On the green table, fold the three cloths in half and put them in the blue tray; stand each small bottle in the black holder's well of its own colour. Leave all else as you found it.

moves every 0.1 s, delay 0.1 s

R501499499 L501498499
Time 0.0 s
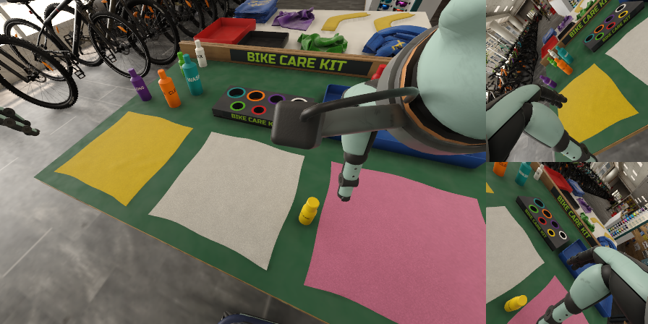C552 R523541284500600500521500598080t513490603i518589604m503590605e592496253 L404540293500600500478500402081t513510603i518411604m503410605e360536221

B497496496
B490485484
B481472470
B474463461
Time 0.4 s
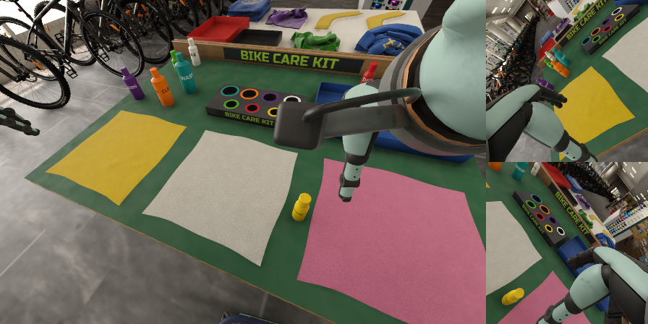C553 R524541283501600499521500598080t513490603i518589604m503590605e593496253 L405541293501600499478500402081t513510603i518411604m503410605e361535219

R506497494 L506494494 B471459456
B473460458
B478468466
B486481479
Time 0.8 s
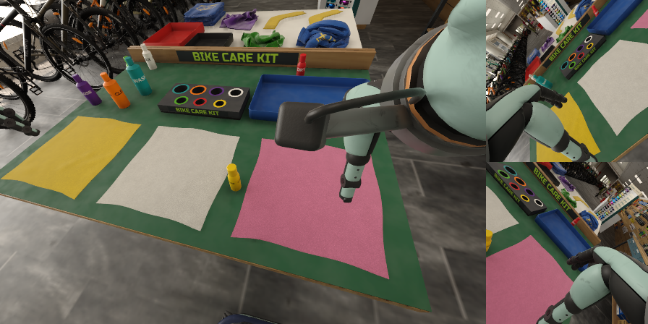C552 R523541284500600500521500598080t513490603i518589604m503590605e589496256 L404540293499600500478500402081t513510603i518411604m503410605e357536222

hold
hold
hold
hold
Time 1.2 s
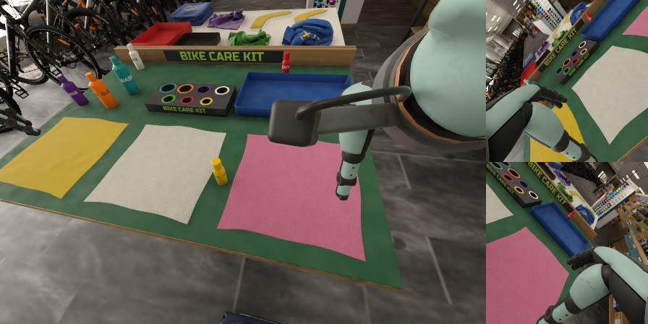C552 R523541284501600500521500598080t513490603i518589604m503590605e593496253 L404541294500600500478500402081t513510603i518411604m503410605e361536221

hold
hold
hold
hold
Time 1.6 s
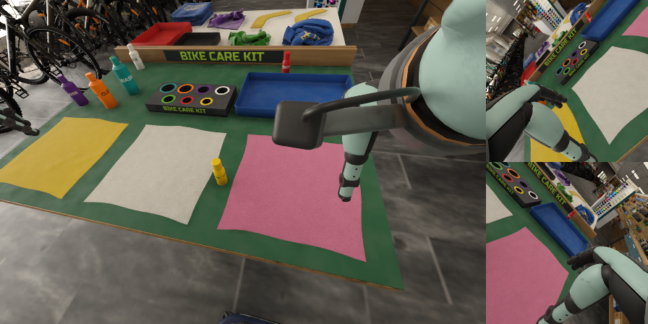C552 R523541284500600500521500598080t513490603i518589604m503590605e592496253 L404540293500600500478500402081t513510603i518411604m503410605e360536222

hold
hold
hold
L502498499500499499500
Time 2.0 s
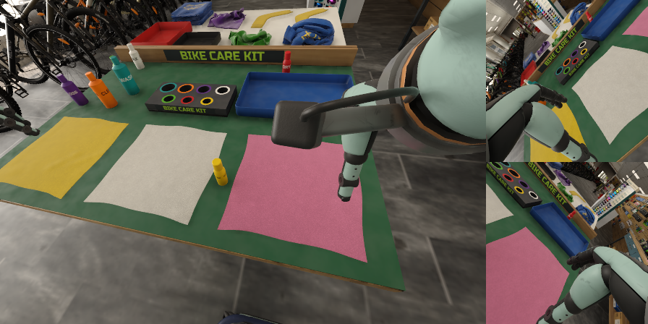C552 R523541284500600500521500598080t513490603i518589604m503590605e592496252 L404540293500600500478500402081t513510603i518411604m503410605e360536221

L504500500500498496500e500503503
L506501502499497493500e500506507
L509501503499496491500e500509510
L501498499500500500500e500499502
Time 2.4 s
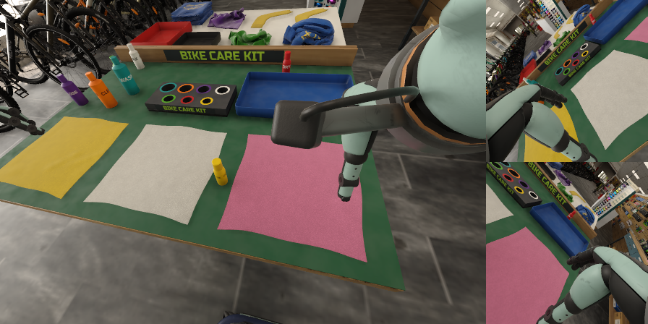C552 R523541284500600500521500598080t513490603i518589604m503590605e592496253 L406541294508600499482500402081t513510603i518411604m503410605e360537222

hold
hold
hold
hold
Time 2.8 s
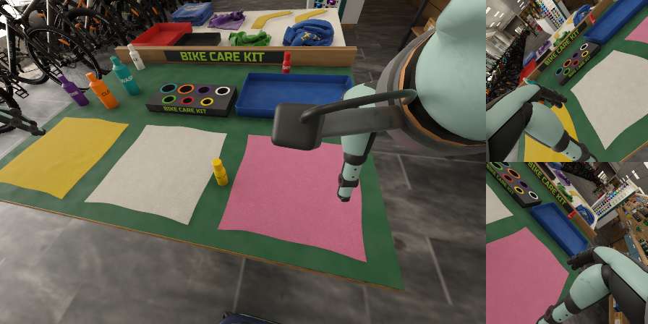C552 R523541284500600500521500598080t513490603i518589604m503590605e592496253 L405541294506600499481500402081t513510603i518411604m503410605e360538223

Rm500499500
R503501500
R505504501t500502501i500498501m500498500
R509509504t500506501i500496501
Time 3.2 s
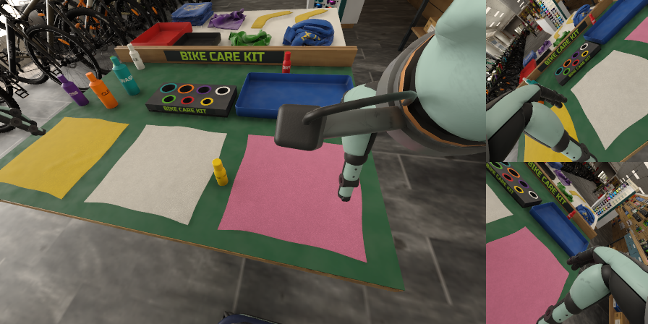C552 R524542285500600500521500598080t513490603i518589604m503589605e593496253 L405541294506600499481500402081t513510603i518411604m503410605e360538223

R513514506t500502501i500498501m500498500
R517519509t500503501i500498501m500499500
R519522511t500511503i500493502m500496501
R520523511t500501500i500498500m500498500
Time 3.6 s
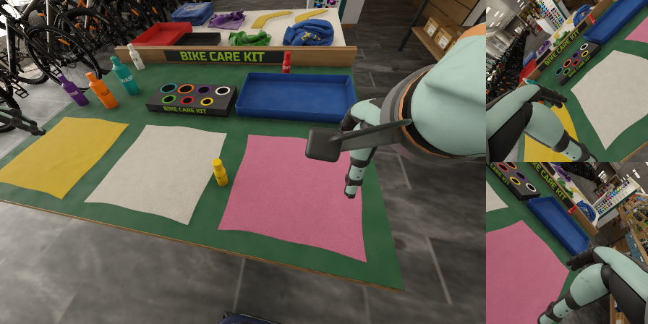C552 R529549288500600500521500598079t513494605i518586605m503587605e597501252 L405541294506600499481500402081t513510603i518411604m503410605e360538223

R521524511t500502500i500499500m500495500
R521524511t500499499i500501499
R520522511t500502499i500499499m500496500
R517520510i500497498m500495500
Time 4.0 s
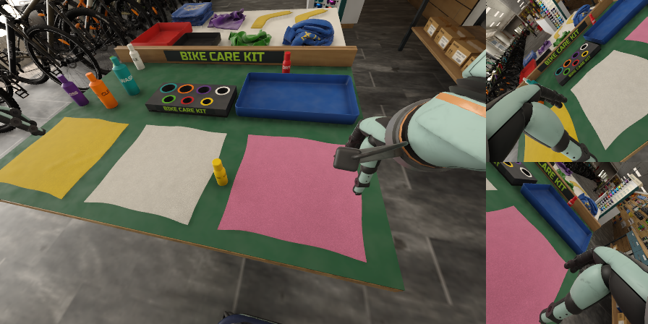C552 R538560294500600500521500598070t513498605i518579607m503582605e604509250 L405541294506600499481500402081t513510603i518411604m503410605e360538223

R514516507t500503500i500497498
R510510504t500503500i500506498m500499500
R507506503t500513501i500502501m500495500
Rt500501500i500499500m500498500
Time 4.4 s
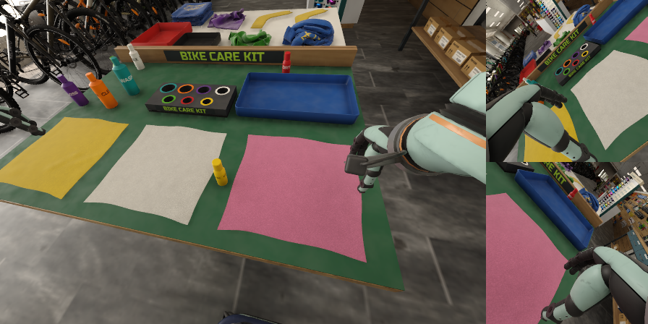C552 R543567297500600500521500598064t513502605i518580606m504578605e608514248 L405541294506600499481500402081t513510603i518411604m503410605e360538223

Rt500506500i500494500m500498500
Rt501517498i500487499m500494499
Rt500497499i500504499m500500499
Rt500495500i500502499m500501500
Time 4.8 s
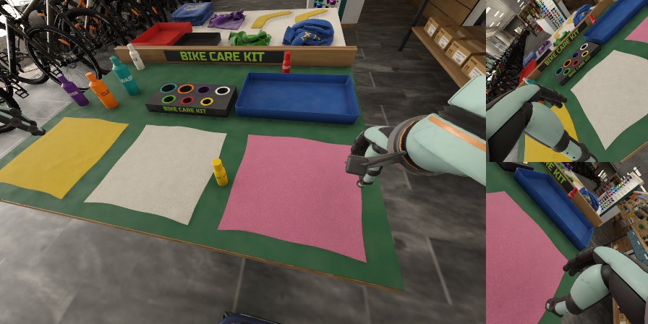C552 R544567297500600500521500598044t513515605i517571606m504573605e609515248 L405541294506600499481500402081t513510603i518411604m503410605e360538223

Rt499489500i500504499
R501498498t500494500
R501497498m500501500
hold
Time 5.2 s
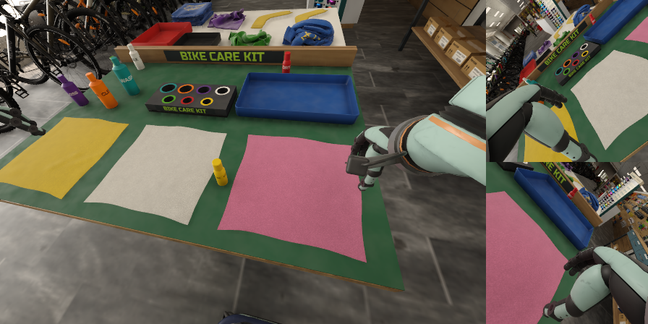C552 R544567297500600500521500598058t513504605i518575605m504575605e609514248 L405541294506600499481500402081t513510603i518411604m503410605e360538223

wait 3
L501499499
L502500501500500499500
L503502503501499497500e500507506
L505503504501499496500e500512510
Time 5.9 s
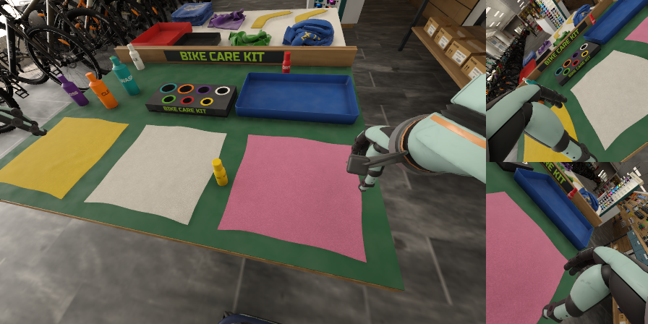C552 R544567297500600500521500598059t513503605i518575605m504576605e609514248 L406542295507600499481500402081t513510603i518411604m503410605e360538223

L506504506501499495500e501513513
L509505509501500495500e501514516
L512506510500500494500e501515519
Re500501501 L515506512500500493500e503516521
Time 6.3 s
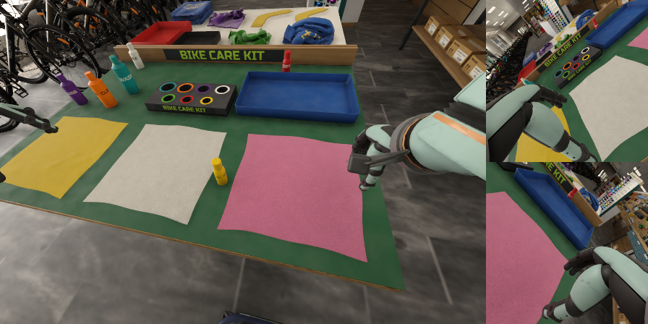C552 R544567297500600500521500598059t513503605i518575605m504576605e609514248 L408544298514599500482503402081t513510603i518411604m503410605e360543227

L518505513501500492500e504516522
L522505515501501492500e506518527
L526504516501502493500e508516531
L531503516501503493500e511515535
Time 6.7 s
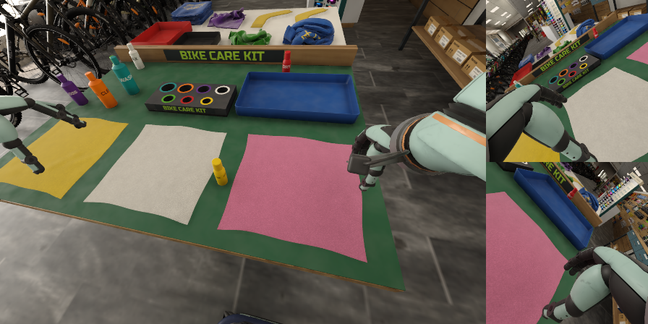C552 R544567297500600500521500598059t513503605i518575605m504576605e609514248 L417547304525597500482505402081t513510603i518411604m503410605e362551237

L536501516500503493500e513513538
L540500514499504494500e515509540
L544499511498505495500e518505541
L547499508497506496500e520502541
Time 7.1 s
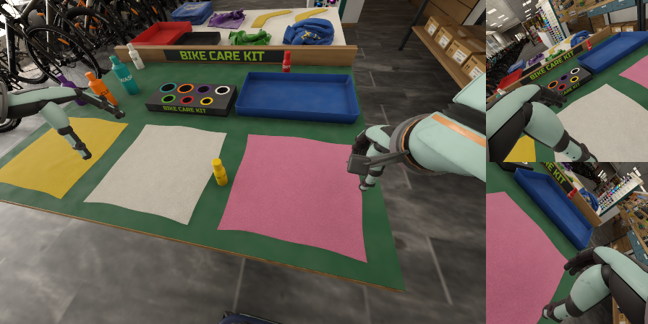C552 R544567297500600500521500598059t513503605i518575605m504576605e609514248 L432548311534594498478506403081t513510603i518411604m503410605e367555253

L549499505496506497500e522497541
L550499502496506499500e525493541
L549497499496506501500e526488539
L546496496497505503500e527483536
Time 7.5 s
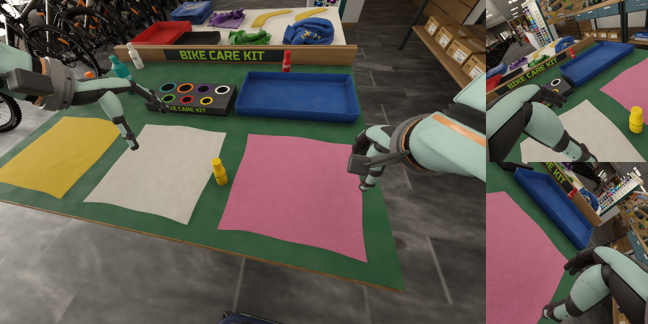C552 R544567297500600500521500598059t513503605i518575605m504576605e609514248 L453549314536593489469500405081t513510603i518411604m503410605e376553270

L543496494498504505500e527479533
L539495493499503506500e528475529
L534495493500501507500e527472524
L529495493502500508500e524470519
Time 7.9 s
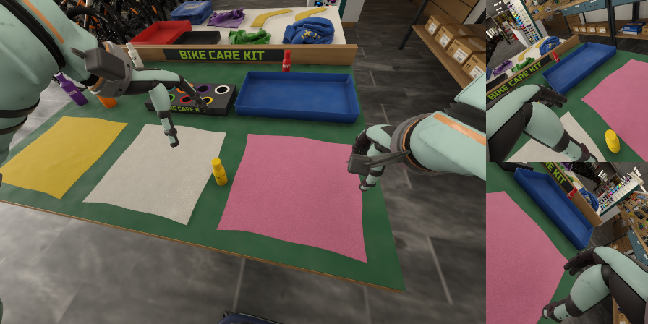C552 R544566296500600500521500598059t513503605i518575605m504576605e609514247 L471548312528595483464494407081t513510603i518411604m503410605e387542284

L524495493503499508500e521469514
L519495495503498508500e520469510
L514495496504497508500e517470506
L510495497505496507500e515472503
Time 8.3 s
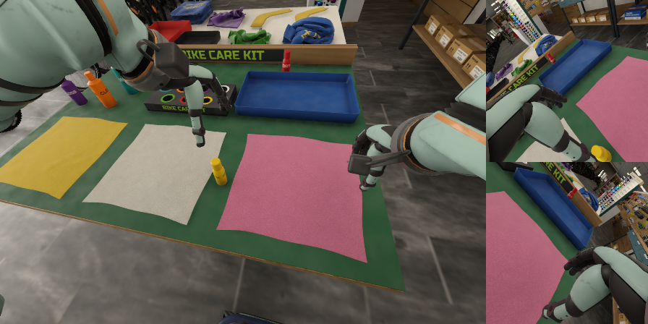C552 R544566296500600500521500598059t513503605i518575605m504576605e609514247 L482547310515598487466493406081t513510603i518411604m503410605e397528291

L506494498505496507500e513474501
L504494500504496506500e511477500
L502494501504496505500e509481498
L501495500504496504500e507484498
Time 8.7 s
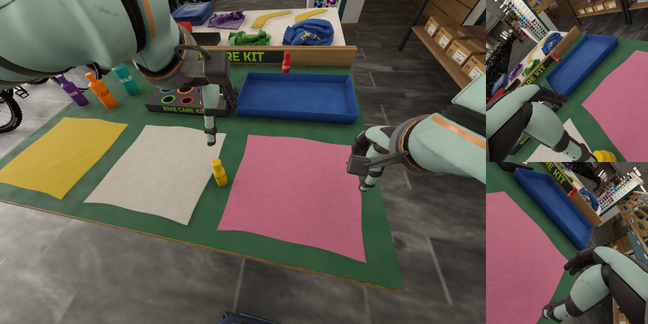C552 R544567297500600500521500598059t513503605i518575605m504576605e609514248 L485546311505600494473496404081t513510603i518411604m503410605e403516291

L500496500503497503500e505488498
L499495500503498502500e505491498
L499496499502498501500
hold
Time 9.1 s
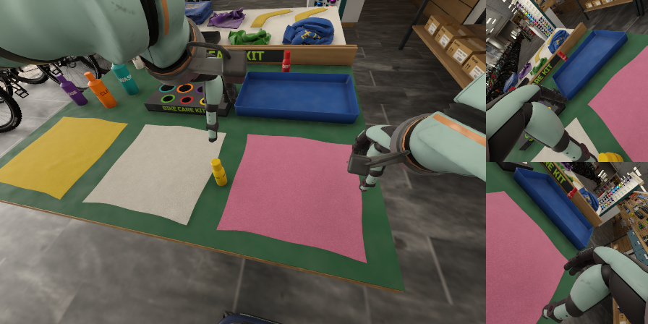C552 R544567297500600500521500598059t513503605i518575605m504576605e609514247 L485544311500600499478500403081t513510603i518411604m503410605e405509289

hold
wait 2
L500498499
L500497498
hold
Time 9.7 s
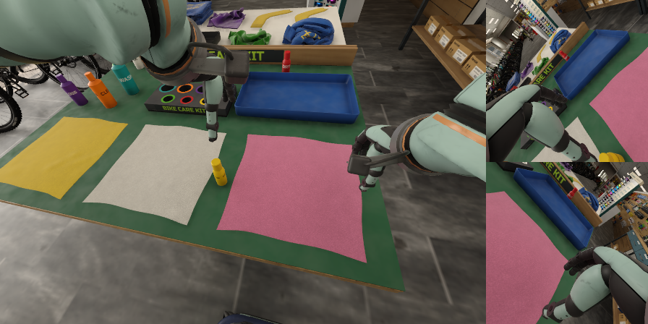C552 R544567297500600500521500598059t513503605i518575605m504576605e609514247 L485544311500600500479500402081t513510603i518411604m503410605e405509289

hold
R500499499 L501500498m500501500
R500500499 L502503498t500498501i500502501m500503500
R500502499 L505508498t500494502i500504501m500502500
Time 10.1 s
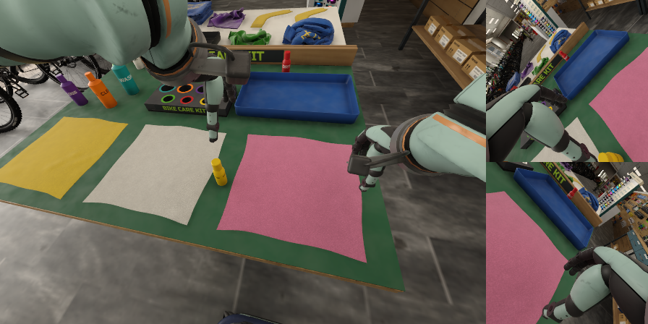C552 R544567297500600500521500598059t513503605i518575605m504576605e609514247 L485544311500600500479500402081t513510603i518411604m503411605e405509289

R500503499 L507512498t500498501i500502501m500502500
R500504499 L509515497t500498501i500502501
R500504499 L510517497t500489502i500508502m500505500
R499505499 L511519497t500498500i500502500m500502500
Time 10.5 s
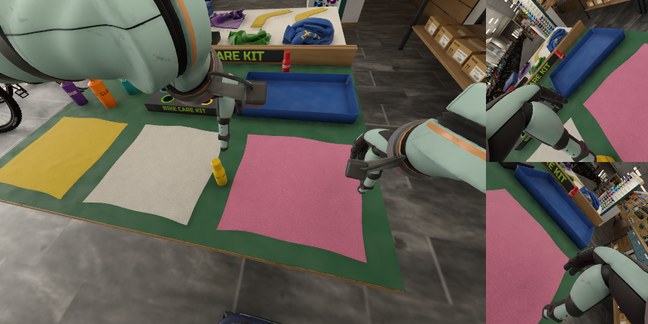C552 R544569297500600500521500598059t513503605i518575605m504576605e609515248 L488550310500600500479500402080t513506605i518414605m504413605e408510292

R499505499 L510520496t500497499i500501499m500505500
R500506499 L508521497t500500499i500497498m500505500
R500506499 L507522497t500497499i500500498m500505500
R499507498 L504524498t500497500i500499499m500501500
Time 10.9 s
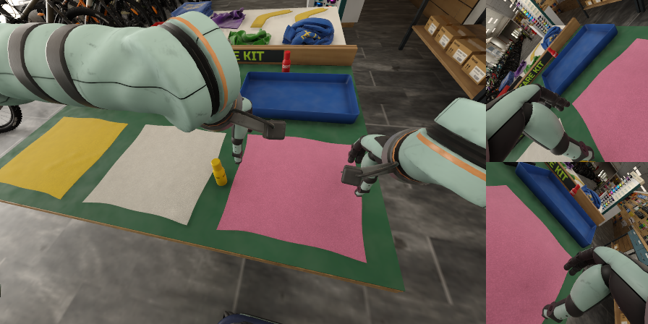C552 R544572297500600500521500598059t513503605i518575605m504576605e609516249 L492560309500600500479500402069t513501605i518421607m504419605e412514295

R499508498 L502527499t500486500i500503500m500504500
R500509499 L501528499t500498500i500498499
R500509499 L500527498i500501499
R500509499 L499524499
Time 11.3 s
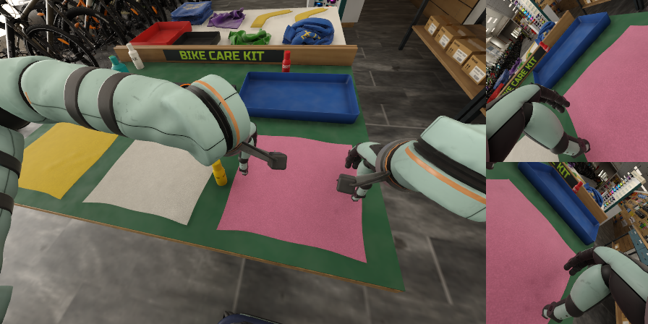C552 R544576296500600500521500598059t513503605i518575605m504576605e609518249 L494572309500600500479500402059t513494605i518421606m504423605e415521298

R500507499 L499519499t500502500i500503500
R500506500 L500513498
R499505499 L500507498i500502500
R499504499 L500504499
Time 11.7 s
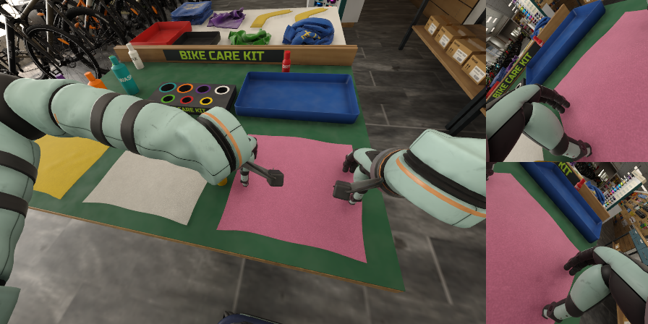C552 R544580297500600500521500598059t513503605i518575605m504576605e609521250 L494580309500600500479500402061t513497605i518424606m504424605e415527299

R500503499 L500503499
R500502499 L500502499
hold
L499500499
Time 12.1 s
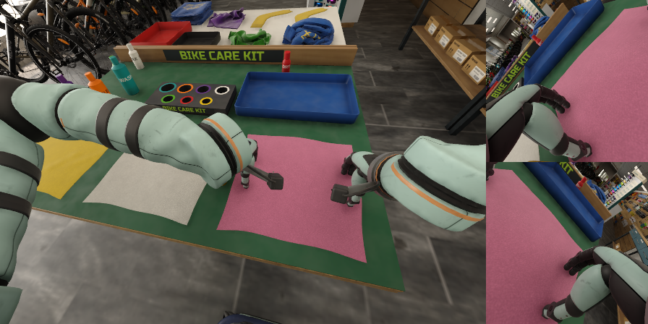C552 R544582296500600500521500598059t513503605i518575605m504576605e609522251 L494582309500600500479500402060t513497605i517424605m503424605e415528300

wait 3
Lm500501501
R499499500
hold
hold
R499500499 L500501499
R499501499 L500503499
hold
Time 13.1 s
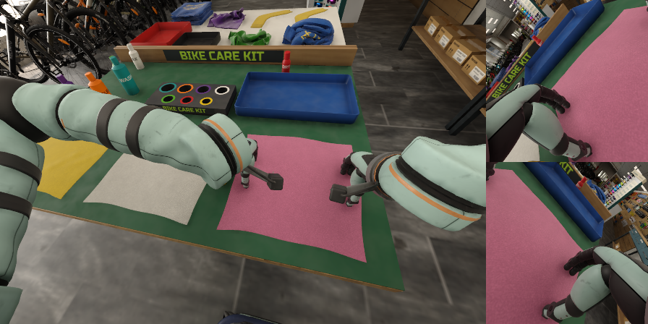C552 R544582297500600500521500598059t513503605i518575605m503576605e608522252 L494582310500600501478501402060t513497605i518424605m503425605e415528300

R500501500 Lm500500501
Rm501499501
hold
Rt500502500i500497500m501497501 Lt500497500i500502500m500503500
Rt500506500i500495500 L499502499t500493500i500504500
Rt501521499i500486500m500493500 L499501499t501478499i500513500m500508500
Rt502535493i500478497m500487498 Lt502464493i500522497m500513498
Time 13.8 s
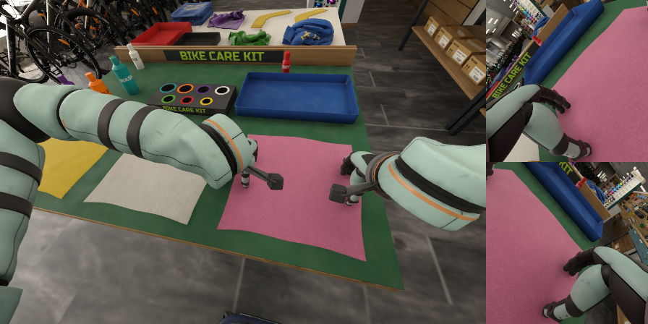C552 R544582297500600501521499598055t513505605i518571605m503575605e608522252 L494582310500600501478501402058t513496604i517427605m503424605e415528300

Rt503539490i500476495m500483498 Lt503461490i500524496m500516498
R500501500t503533488i499479494m500483497 Lt503467487i499523493m501517497
Rt501513495i499488497m500486498 Lt502486494i499514496m500513498
Rt500501501i500495500m500491500 Lt500499501i500506499m500508500
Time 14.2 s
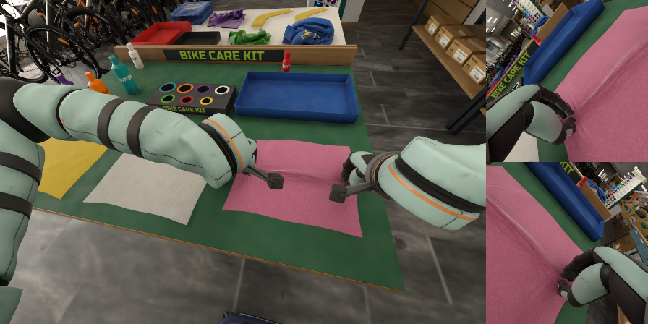C552 R543582297500600500521500598003t514538598i517549602m503559603e608522251 L494582309500600500479500402001t514460597i517449602m504443603e415528300

Rt499496503i500498501m500496501 Lt499506504i500502501m500502502
Rt499495502 Lt499507504
Rt499493502i500502500m500499500 Lt499509503i500498501m500498501
Rt499488503i501509502m500503501 Lt499513503i501492501m500494501
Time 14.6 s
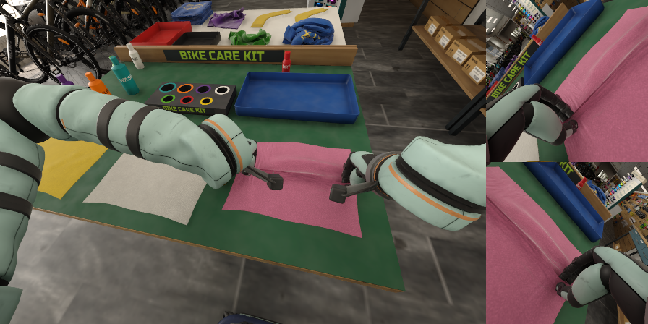C552 R543582297500600500521500598005t514534601i517548603m503555604e608522251 L494582309500600500479500402004t513466601i517450603m504447604e415528300

Rt499485503i501513502m500506501 Lt499515503i501489502m500491502
Rt500487502m500506501 Lt500513502i501489502m500491502
Ri500509501m500506501 Lt500511502i500491502m500492502
Rt500494501i500507501m500505501 Lt500510501i500492501m500494501
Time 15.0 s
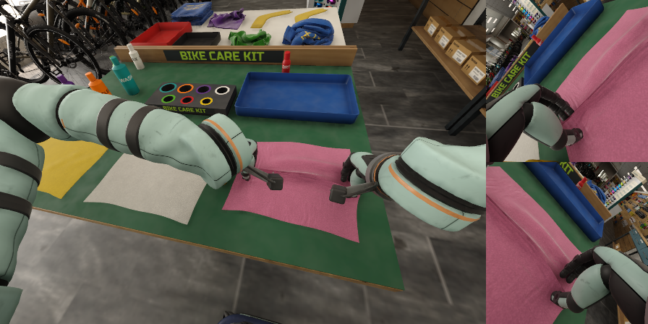C552 R544582297500600500521500598025t513521604i518558605m503559605e608522252 L494582309500600500478500402024t513478604i518442605m504441605e415528300

Rt500495501i500507501 Li500493501m500494501
Rt500495501m501504501 Lt500507501
Li500495501
Rt500501500i500499500m500499500 Lt500499500i500500501m500501500
Rt500506499i500497499 Lt500493499i500504499
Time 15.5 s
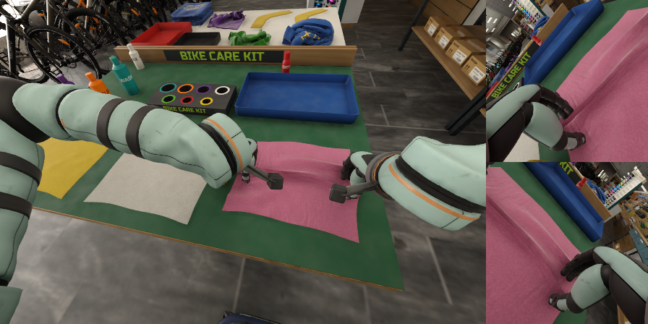C552 R544582297500600500521500598031t513518605i518562605m504562605e608522252 L494582310500600500478500402034t513483605i518438606m504437605e415528300

Rt501518496i500488498m500495499 Lt502479495i500513497m500507499
Rt503529490i499481495m500491497 Lt503468489i499521493m500510497
Rt504532486i499480493m500488496 Lt504469486i499521492m500513496
Rt503523488i499485493m500487496 Lt503479489i500515494m500513496
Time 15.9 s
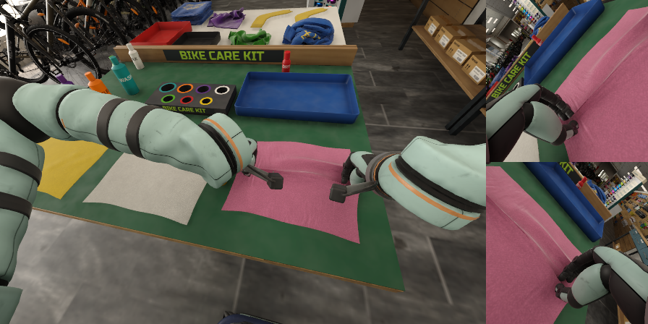C552 R544582297500600500521500598001t514538599i517547602m504557603e608522251 L494582309500600500479500402004t514463600i517451602m504443603e415528300

Rt502512494i500489495m500492498 Lt502483491i500513495m500508498
Rt501507498i500490497m500497501 Lt501486493i499512496m500504500
Rt499485507i501506503m500505504 Lt501484492i498514495m500504500
Rt499489507i501502503m500502504 Lt502479488i499518492m500507498
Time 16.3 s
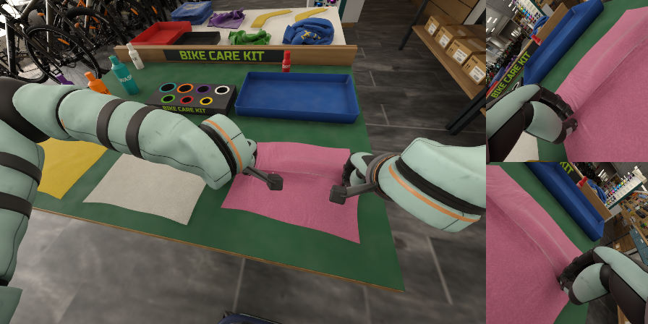C552 R544582297500600500521500598000t513543598i517548603m504548602e608522251 L494582309500600500479500402000t514463600i517451603m504450603e415528300

Rt500493505i501501502m500500502 Lt503477487i500519491m500508497
Rt500500502i501499501m500497501 Li499520491
Rt500501501i500497500m500496500 Lt503476486m501507497
Rt500502501i500496500m500496500 Li500521491m501508497
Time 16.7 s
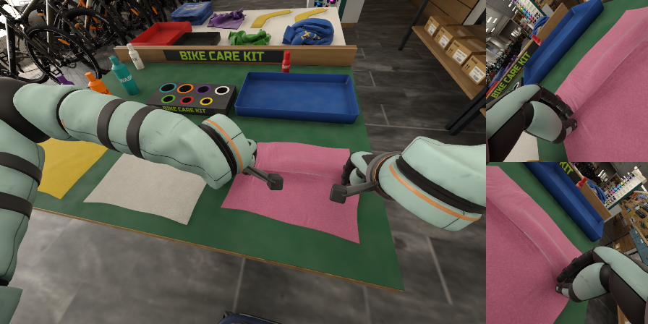C552 R544582297500600500521500598000t513536604i518548605m504549605e608522251 L494582309500600500479500402000t514463601i518451604m503452603e415528300

Rt500503501i500496500m500495500 Lt503475486i498521490
Rt501504500i500495500m500496500
Ri500495499m500495500 Lt503474485i499522489m500508496
Rt500504499i500493498m500495500 Lm500509496
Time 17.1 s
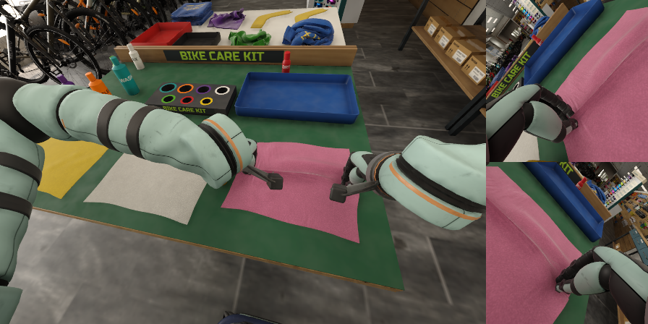C552 R544582297500600500521500598000t512537605i518545606m504544605e608522252 L494582310500600500479500402000t515463602i518451604m504452604e415528300

Rm500494500 Lt503474484
Rt502514494i498490496m500496497 Li499523489
Rt504530486i497480491m501490494
Rt506539477i496474485m501487492 Lt503473484
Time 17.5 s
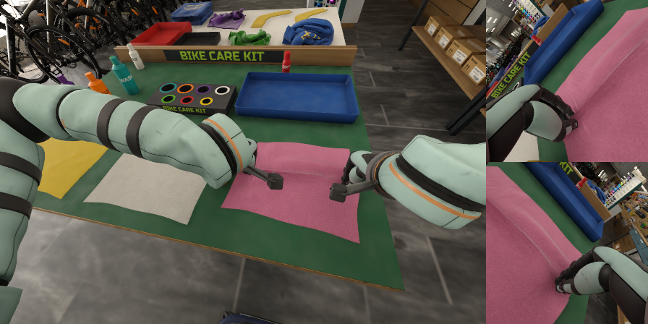C552 R544582297500600500521500598000t512538605i518543606m503540605e608522252 L494582309500600500478500402000t514463602i517451605m503452604e415528300

Rm502488493 Lm501509496
hold
Li499523488
hold
Lm500510495
Rt507532479
hold
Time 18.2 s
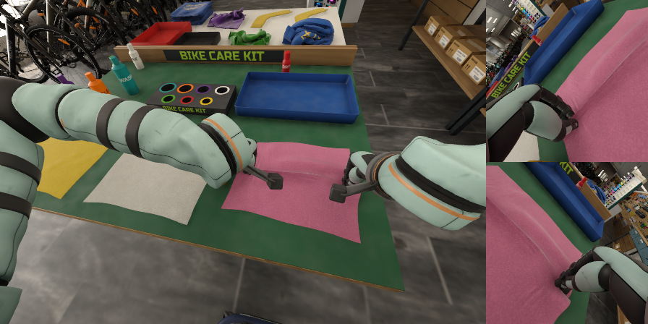C552 R544582297500600500521500598000t511545603i518539605m503539604e608522252 L494582309500600500479500402000t514463602i518451605m504453604e415528300

hold
hold
hold
hold
hold
hold
hold
hold
hold
hold
Rt507530480
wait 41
R500499498 L500500499
R500497498 L500498499
R499495499 L500495499
R499492499 L500493499
R499491499 L499491499
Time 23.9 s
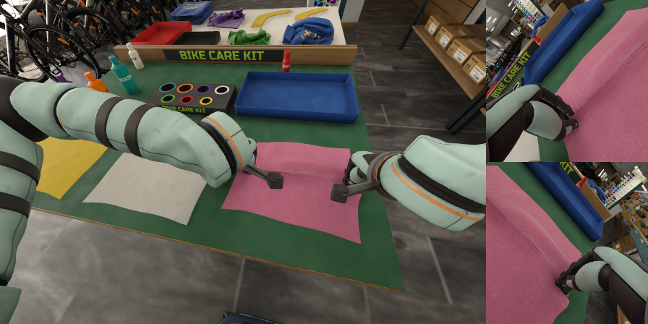C552 R544581296500600500521500598000t511546602i518539604m503538604e608521251 L494581309500600500479500402000t514463602i518451605m504453604e415528300

R500491499 L499491499i499524488
R500492499 L500491499
R500492499 L500491499t503472483
R500493500t501490503i500503501m500504501 L500493499i499524488
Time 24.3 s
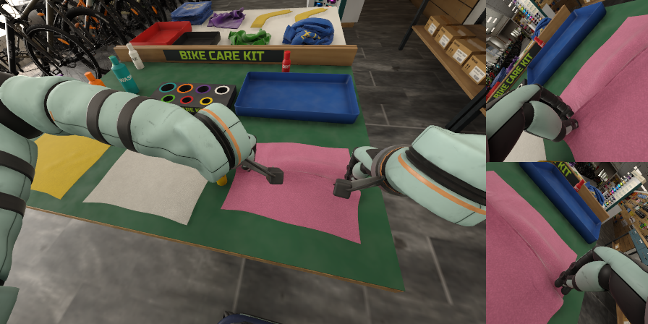C552 R544578296500600500521500598000t511546602i518539604m503538604e609520250 L493578309500600500479500402000t514463602i517451605m504453604e415525299

R499495500i500503500 L500496499
R499497499t500491503i501502500 L500497499
Rt500494501i501499499m500501500
Rt499492502i501500500m500501501
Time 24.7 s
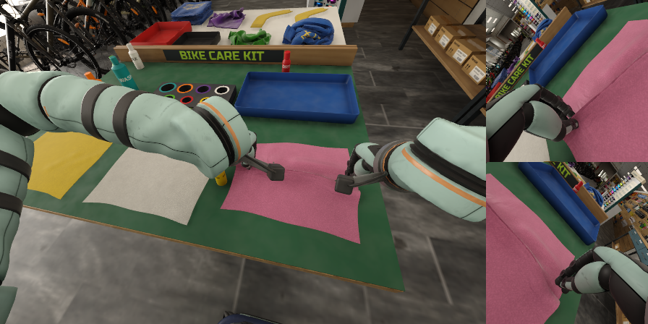C552 R543576297500600500521500598000t512544603i519542605m503540605e608519250 L494576309500600500479500402000t515463602i518452605m504453604e415524299

hold
Rt499494501i500499500m500501500
Rt498494501i501500500m500501500
hold
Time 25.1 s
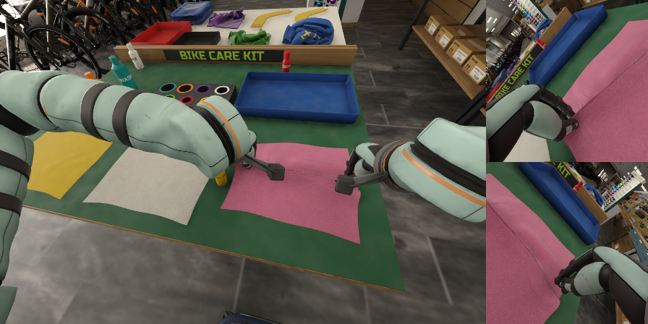C552 R543576297500600500521500598000t512543602i520542605m503540605e608519250 L494576309500600500479500402000t515463602i518452605m504453604e415524299

Rt498495501
Rt498496500i500500501
R499498500t497494501i500501501m499502501
R496497502t497485503i501508502m499511502
R493496503t497488503i501505501m499506501
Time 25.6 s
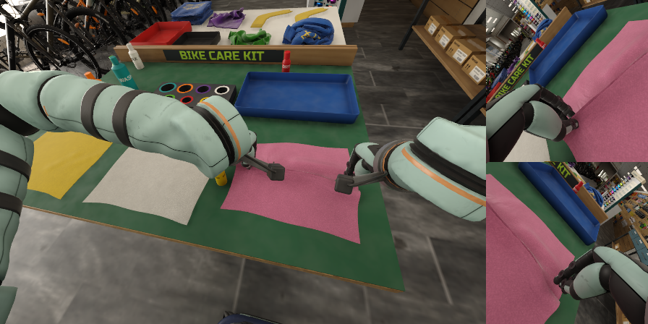C552 R543576297500600500521500598000t512542601i521542605m503540605e608519250 L493576309500600500479500402000t515463602i518452605m504453604e415524299

R493497504t497482502i501513501m500512501
R495498504t500483501i501516501m501513500
R497499501t501482500i500519500m501514500
Rt502482500i500519499m501515500
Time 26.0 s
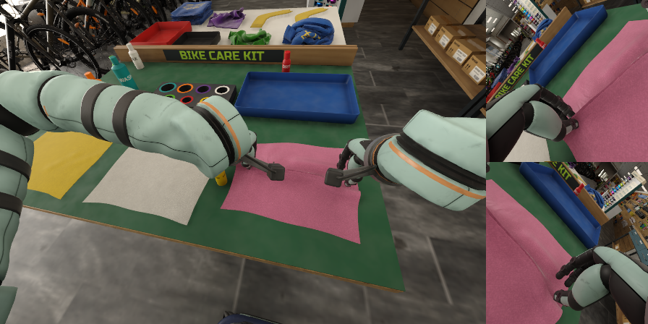C552 R541576299500600500521500598020t510522604i522555607m503555606e606518252 L494576309500600500479500402000t515463602i518452605m504453604e415524299

Rt501482500i499519499m500517500
Rt501504500i498497499m500499500
Rt501504500i497496499m500499499
Rt501499500i498501499m500503499
